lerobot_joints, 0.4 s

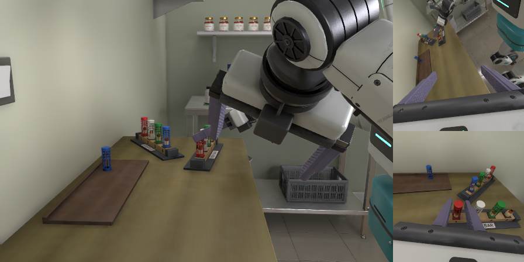R joints 67 55 -55 126 -150 89 66, 580 -271 945, 85 -15 -50, -17 -99 0, 36. L joints 70 78 -31 104 -46 90 -64, 387 258 1059, 17 -76 -62, -93 8 -35, 128. Torso joints 215. Base. Camera 380 747 1196, 20 -95 -22, -98 -20 0
{"right_j1.pos": 66.6, "right_j2.pos": 54.8, "right_j3.pos": -55.4, "right_j4.pos": 126.2, "right_j5.pos": -149.5, "right_j6.pos": 89.1, "right_j7.pos": 66.2, "right_grip.pos": 28, "left_j1.pos": 69.9, "left_j2.pos": 77.7, "left_j3.pos": -30.8, "left_j4.pos": 104.5, "left_j5.pos": -46.4, "left_j6.pos": 90.3, "left_j7.pos": -63.6, "left_grip.pos": 100, "t1.pos": 214.7, "forward.pos": 0.0, "left.pos": 0.0, "turn_left.pos": 0.0}

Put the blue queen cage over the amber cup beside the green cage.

{"right_j1.pos": 73.1, "right_j2.pos": 49.7, "right_j3.pos": -54.8, "right_j4.pos": 120.7, "right_j5.pos": -145.5, "right_j6.pos": 91.1, "right_j7.pos": 62.2, "right_grip.pos": 32, "left_j1.pos": 69.5, "left_j2.pos": 77.9, "left_j3.pos": -30.9, "left_j4.pos": 104.6, "left_j5.pos": -46.4, "left_j6.pos": 90.0, "left_j7.pos": -63.9, "left_grip.pos": 100, "t1.pos": 216.3, "forward.pos": -0.1, "left.pos": 0.0, "turn_left.pos": 0.0}
